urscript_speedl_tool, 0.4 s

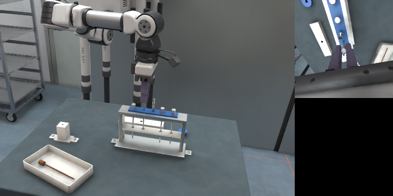R 11 375 751, -2 100 0, -19 -1 -98, 11. Base. Camera 562, 2 45 89, 100 -5 0

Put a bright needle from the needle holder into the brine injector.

speedl(in_tool([0.001, -0.002, 0.070, 0.00, 0.00, 0.00]), a=5)
rq_move(254)
set_base([0.000, 0.000, 0.000])
